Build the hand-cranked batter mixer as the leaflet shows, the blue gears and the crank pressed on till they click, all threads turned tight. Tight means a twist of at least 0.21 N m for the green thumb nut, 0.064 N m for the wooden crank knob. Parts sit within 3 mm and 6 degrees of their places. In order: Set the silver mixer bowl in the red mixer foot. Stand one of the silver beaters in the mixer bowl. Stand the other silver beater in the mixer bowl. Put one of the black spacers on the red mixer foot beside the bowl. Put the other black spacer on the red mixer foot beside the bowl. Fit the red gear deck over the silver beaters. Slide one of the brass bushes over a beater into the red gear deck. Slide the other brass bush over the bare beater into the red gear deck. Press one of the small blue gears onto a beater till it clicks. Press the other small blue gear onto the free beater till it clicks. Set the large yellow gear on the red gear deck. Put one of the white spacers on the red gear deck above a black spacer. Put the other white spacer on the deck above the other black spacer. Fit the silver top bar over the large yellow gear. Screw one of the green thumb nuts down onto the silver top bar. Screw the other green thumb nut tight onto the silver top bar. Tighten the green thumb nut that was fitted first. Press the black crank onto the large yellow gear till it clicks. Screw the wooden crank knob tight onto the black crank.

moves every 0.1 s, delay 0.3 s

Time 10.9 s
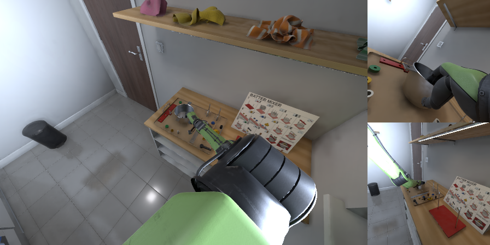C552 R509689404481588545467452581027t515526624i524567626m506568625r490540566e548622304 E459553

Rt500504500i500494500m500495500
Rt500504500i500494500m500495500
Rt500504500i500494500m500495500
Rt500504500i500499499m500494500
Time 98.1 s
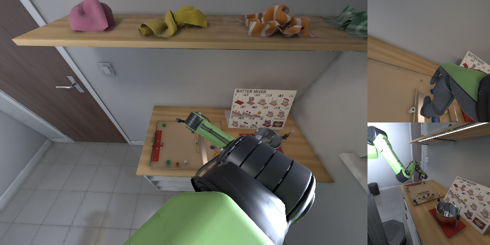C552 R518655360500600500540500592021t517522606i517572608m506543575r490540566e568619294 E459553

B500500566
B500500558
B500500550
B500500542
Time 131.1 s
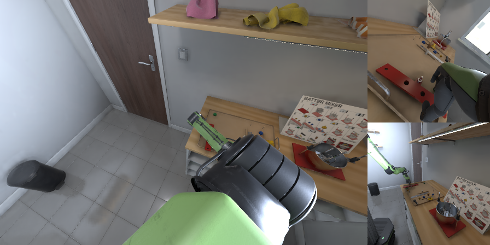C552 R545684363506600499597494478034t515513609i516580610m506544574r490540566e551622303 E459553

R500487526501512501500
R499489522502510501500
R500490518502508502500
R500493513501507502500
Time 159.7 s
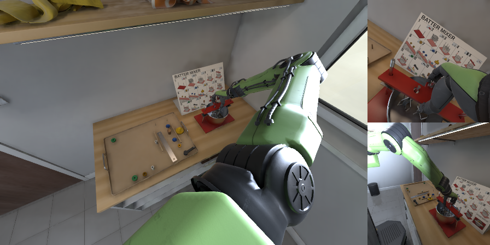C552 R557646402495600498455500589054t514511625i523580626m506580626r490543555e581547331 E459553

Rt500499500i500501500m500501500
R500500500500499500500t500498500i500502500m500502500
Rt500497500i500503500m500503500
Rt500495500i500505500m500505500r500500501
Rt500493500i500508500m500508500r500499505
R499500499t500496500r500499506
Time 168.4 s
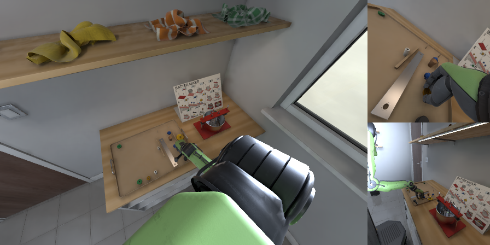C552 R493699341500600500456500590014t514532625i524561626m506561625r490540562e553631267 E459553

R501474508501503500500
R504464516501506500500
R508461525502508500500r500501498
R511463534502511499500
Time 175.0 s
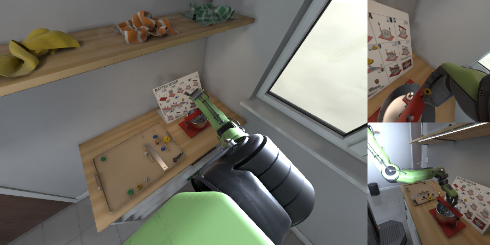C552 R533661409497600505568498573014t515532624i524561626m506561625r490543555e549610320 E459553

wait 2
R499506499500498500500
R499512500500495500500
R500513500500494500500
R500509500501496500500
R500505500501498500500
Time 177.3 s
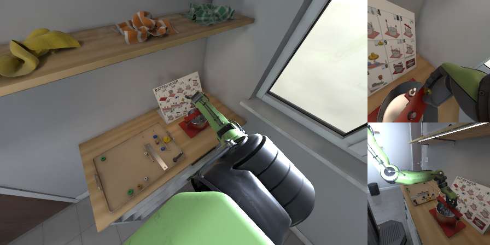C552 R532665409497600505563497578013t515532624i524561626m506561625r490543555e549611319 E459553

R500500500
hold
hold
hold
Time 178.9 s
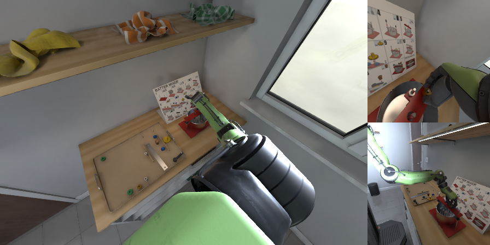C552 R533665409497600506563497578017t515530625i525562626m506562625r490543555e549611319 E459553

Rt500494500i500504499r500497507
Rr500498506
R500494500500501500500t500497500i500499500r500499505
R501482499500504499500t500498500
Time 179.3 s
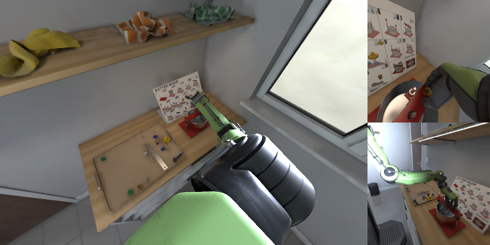C552 R533666409497600505563497578030t515524625i524570626m506569625r490541559e550612319 E459553

R503477498502501497500i500502500m500502500
R505483494504493495500t500501500i500502500r500500501
R507493488504486493500
R507498483504483492500
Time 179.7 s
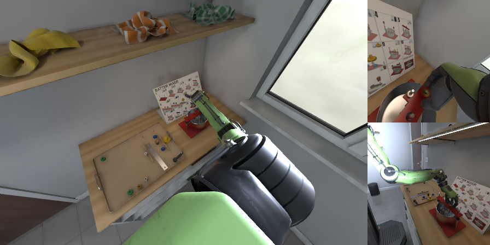C552 R533661409498600506565497576033t515521624i524569626m506570625r490540565e550611319 E459553

R507501480503482491500
R505503479502482492500
R504504477502482492500
R503506475501482492500
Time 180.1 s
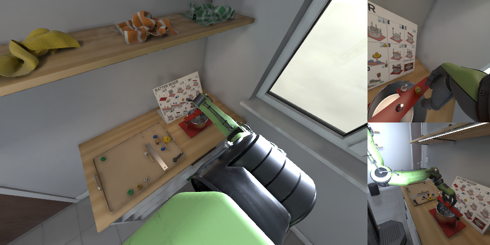C552 R536658404507599512548486586034t515522624i524571626m506571625r490540566e560611314 E459553

R503507474500482493500
R502507473499482493500
R501508472499482493500
R501509471498481493500
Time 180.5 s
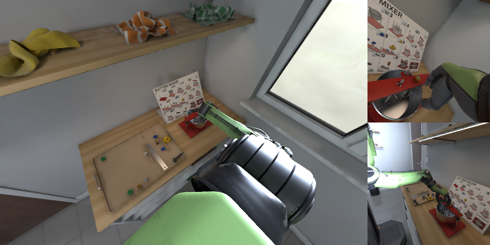C552 R538660394514598517523480595034t515522624i524571626m506572625r490540566e573609307 E459553

R501510470498481494500
R500510468497482495500
R500510467496482495500
R499511465495482495500
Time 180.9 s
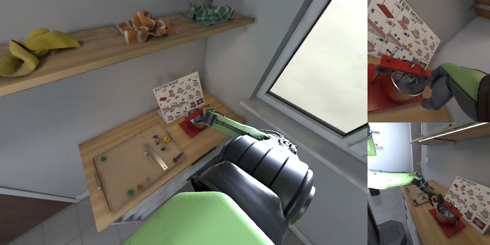C552 R540663383519596520495481598034t515522624i524571626m506572625r490540566e584604301 E459553

R499511463495481495500
R500512462494482496500
R501512460494482497500
R501513459493482498500
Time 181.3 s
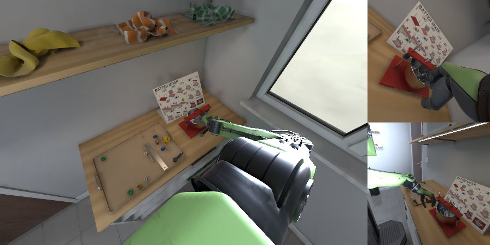C552 R540666370521596520469487594034t515522624i524571626m506572625r490540566e592596297 E459553

R500513456492482499500
R501513455492482500500
R501512453491482502500
R502512451491483503500
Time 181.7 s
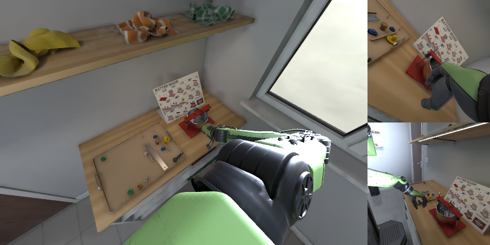C552 R540672354520596517445497583034t515522624i524571626m506572625r490540566e598589294 E459553

R502512452491486505500
R503511455492489506500
R504510460493492506500
R503508467494495506500
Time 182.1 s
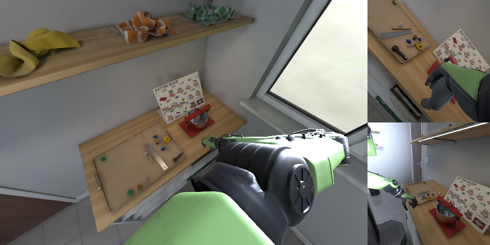C552 R540677334515598510426504567034t515522624i524571626m506572625r490540566e603582291 E459553

R503507474496497506500
R502507481497499505500
R502505488498501504500
R501502494
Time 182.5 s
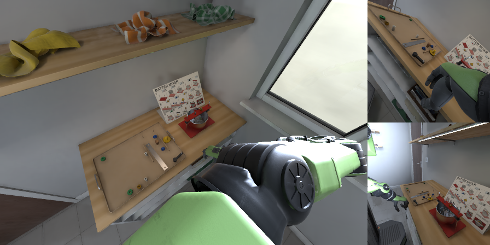C552 R540681319505600502419503559034t515522624i524571626m506572625r490540566e606581284 E459553

hold
hold
hold
B500500502
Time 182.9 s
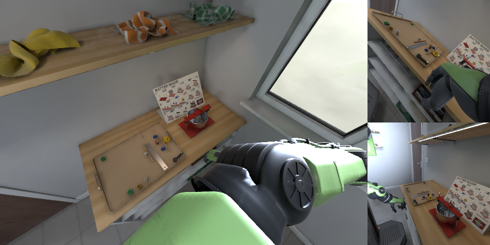C552 R541683315501600500419500559034t515522624i524571626m506572625r490540566e606582279 E459553

B500500508
B500500516
B500500526
B500500535
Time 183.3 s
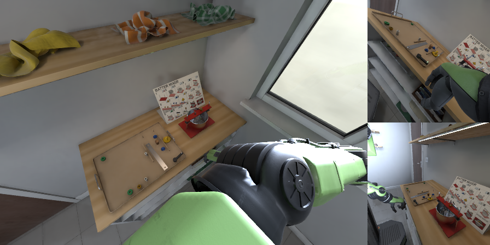C552 R541683315501600500419501559034t515522624i524571626m506572625r490540566e607582279 E459553

B500500544
B500500551
B500500558
R499499500 B500500564
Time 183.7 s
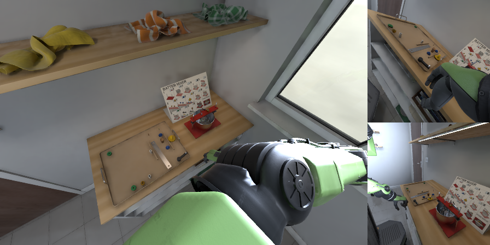C552 R541683315501600500419501559034t515522624i524571626m506572625r490540566e607582278 E459553

R499499500500499500500 B500500570
B500500575
B500500580
B500500583
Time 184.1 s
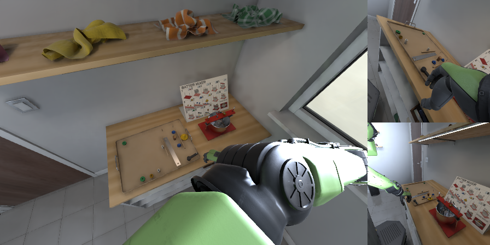C552 R541682315501600500419501559034t515522624i524571626m506572625r490540566e608582277 E459553

B500500586
R499500500 B500500587
B500500589
B500500589
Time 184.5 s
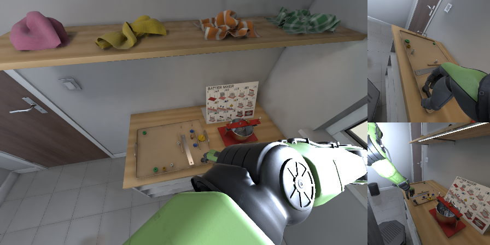C552 R541682315501600500419501559034t515522624i524571626m506572625r490540566e608581277 E459553

B500500587
B500500585
B500500582
B500500578
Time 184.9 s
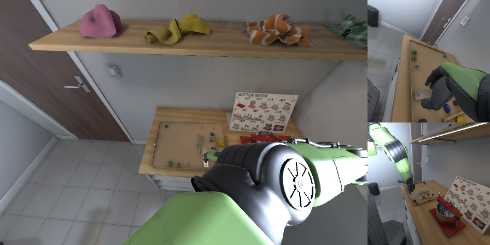C552 R541682315501600500419500559034t515522624i524571626m506572625r490540566e608581276 E459553

B500500573
B500500567
B500500560
B500500553
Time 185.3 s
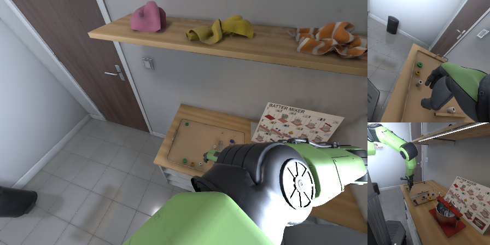C552 R541682315501600500419501559034t515522624i524571626m506572625r490540566e608581277 E459553

B500500546
B500500538
B500500530
R501501500 B500500521
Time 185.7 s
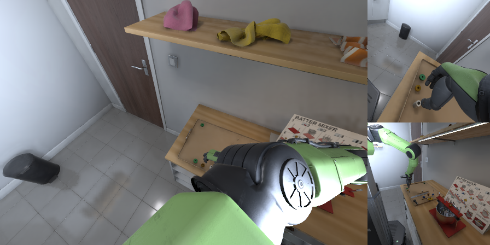C552 R541682315501600500419501559034t515522624i524571626m506572625r490540566e607581278 E459553

B500500512
hold
R500500499
hold
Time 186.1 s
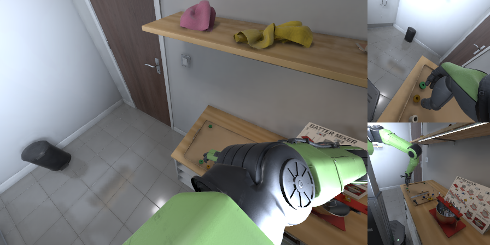C552 R541683315501600500419501559034t515522624i524571626m506572625r490540566e607581279 E459553

hold
hold
R499503501500504500500
R498506502501507500500
R498508501501509500500
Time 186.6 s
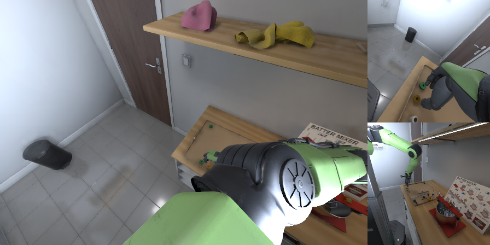C552 R541683314501600500419501559034t515522624i524571626m506572625r490540566e606581279 E459553

R499509500500509500500
R499510500500508500500
R499509500500506500500
R499508500500505501500
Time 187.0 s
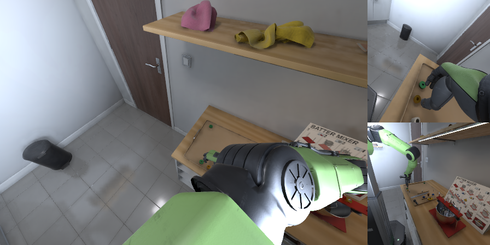C552 R540685315501600500425500566034t515522624i524571626m506572625r490540566e605585275 E459553

R500506500500504501500
R500504500
hold
hold
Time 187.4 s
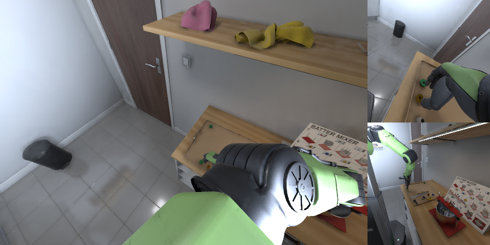C552 R540689315500600500431500572034t515522624i524571626m506572625r490540566e603591269 E459553

hold
R501507499500503500500
R501514497500507500500
R501519497500508500500
R500518499500507500500
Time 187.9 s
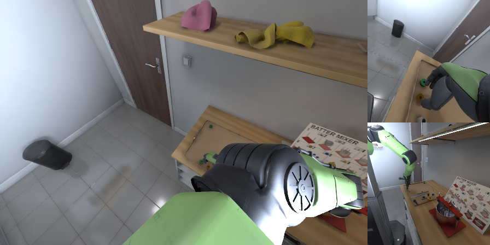C552 R540689315500600500432500573034t515522624i524571626m506572625r490540566e603592268 E459553

R500516500500505499500
R499512501500504500500
R500507500500502500500
R500502500
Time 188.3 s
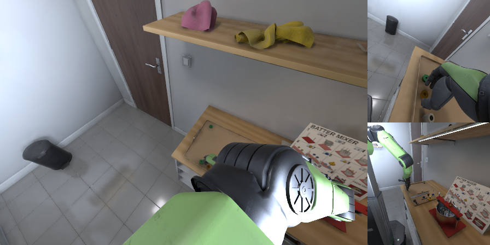C552 R541696314500600500439500579034t515522624i524571626m506572625r490540566e599599261 E459553

hold
Rt500505500i500495500m500496500
Ri500494500m500495500
Rt500505500i500494500m500495500
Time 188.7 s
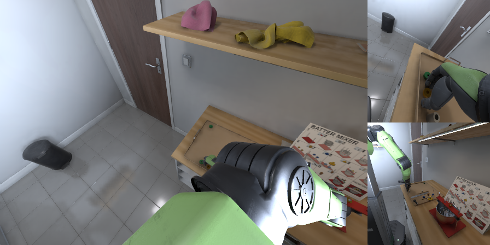C552 R541699314500600500442500581034t515522624i524571626m506572625r490540566e596602259 E459553

Rt500505500i500494500m500495500
Rt500504500i500494500m500495500
Rt500504500i500494500m500495500
Rt500502500m500495500
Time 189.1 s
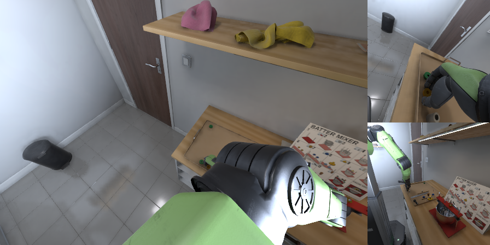C552 R541699314500600500442500581024t515527624i524565626m506566625r490540566e596602259 E459553

Rt500499500i499499499m500495500
Rt500504499i499496499m500499499
Rt501511497i499494498m500498498r500501498
Rt501514496i499493498m500498498r500500497
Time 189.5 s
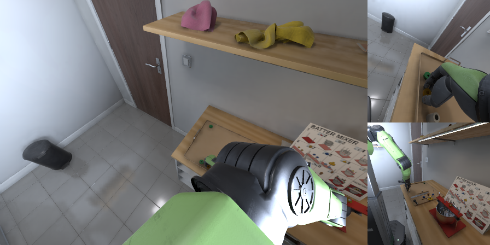C552 R541699314500600500442500581017t515529625i524561626m506561626r490540566e596602259 E459553

Rt501512497m500496499r500500497
Rm500496498r500500497
Rm500495498r500500497
Rt501511497r500500497
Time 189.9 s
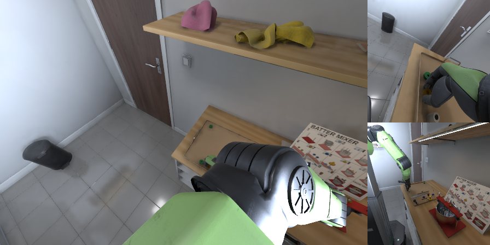C552 R541699314500600500442500581015t515531624i524560626m506561625r490540564e596602259 E459553

Rt501512497i499493498r500501497
Rr500501497
R500498500m499495498
R502490501501496500500t501513496r500501498
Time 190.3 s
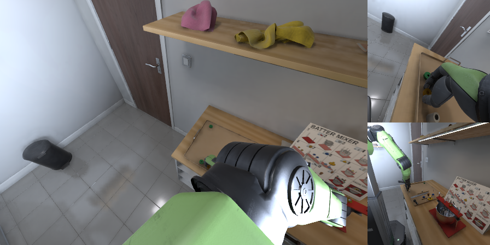C552 R541699314500600500442500581015t515530624i524560626m507561625r490540560e596602259 E459553

R506482503501492500500
R512480508502487501500r500501499
R519482512501485501500i498492498m500494498r500501499
R525485517501483500500
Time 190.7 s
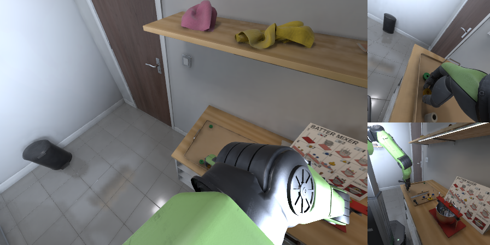C552 R541697315500600500439500579014t515531624i525559626m506561625r490542557e598600260 E459553

R528487521500482499500t501513496i498492497
R531489524500483499500
R534489527499484500500t501514496
R535489528499486500500
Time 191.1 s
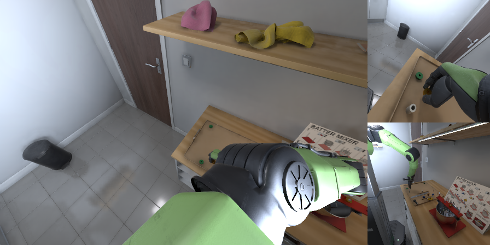C552 R549690320499600502423498564014t515531624i524559626m506561625r490543556e605587275 E459553

R534489528499488499500
R530489526499492499500
R527489523499494499500
R522490519
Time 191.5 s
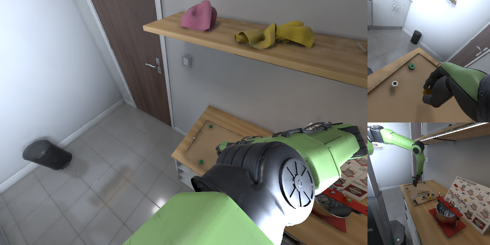C552 R563685331499600500411499546013t515531624i524559626m506561625r490543556e605574292 E459553

R518492516500498500500
R513493513500498500500
R509494509
R504496505
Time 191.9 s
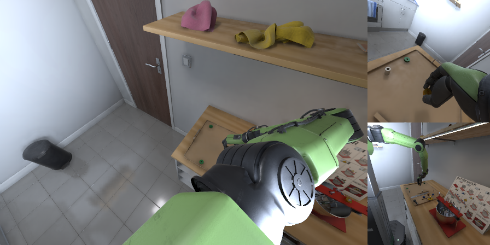C552 R573681340500600499408500539013t515531624i524559626m506561625r490543556e603569301 E459553

hold
hold
R500500500
hold
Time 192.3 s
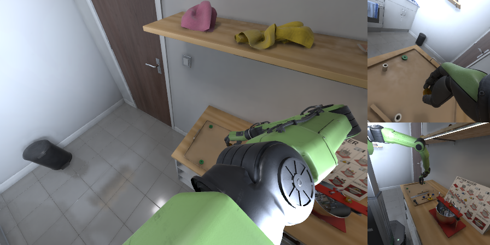C552 R577679343500600499407500537013t515531624i524559626m506561625r490543556e602568303 E459553

R500500500499500500500 B500500494
B500500483
B500500468
R501500499 B500500455
R502500498 B500500444
B500500435
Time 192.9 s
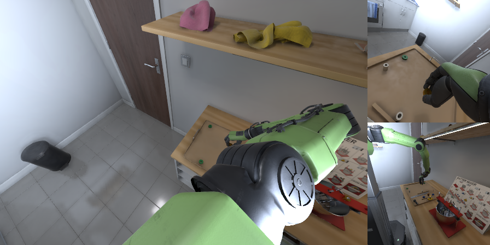C553 R577679343500600498407501537013t515531624i524559626m506561625r490543556e602568304 E459553

R501500499 B500500427
B500500421
B500500419
B500500418
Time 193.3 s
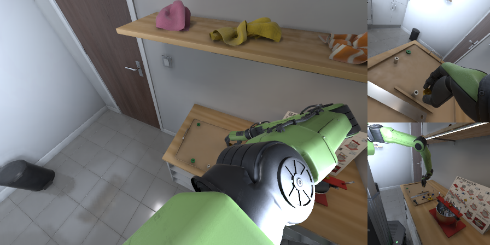C552 R577679343500600498407501537013t515531624i524559626m506561625r490543556e602568304 E459553

R500500500 B500500419
B500500423
B500500430
B500500438
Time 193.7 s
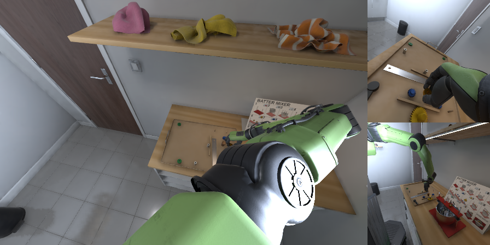C552 R577679343500600498407501537013t515531624i524559626m506561625r490543556e602568304 E459553

B500500447
R498500500i498492497m500493497 B500500458
B500500471
B500500485
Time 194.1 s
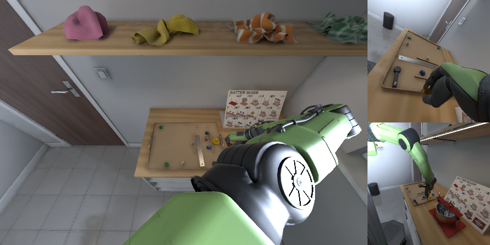C552 R577679343500600498407501537013t515531624i524559626m506561625r490543556e602568304 E459553

R498499501
hold
hold
hold
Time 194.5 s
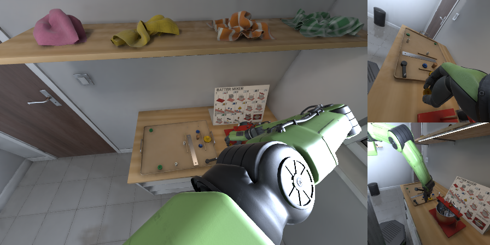C552 R577679343500600498407501537013t515531624i524559625m506561625r490543556e602568304 E459553

hold
R501492503499496502500
R501485507498491504500
R502478510497488506500
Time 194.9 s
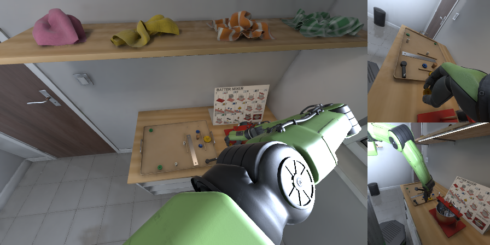C552 R577679343500600498407501537013t515531624i524559625m506561625r490543556e602568304 E459553

R503474510496487507500
R506469511495488507500
R508467512495489507500
R511464514496490506500
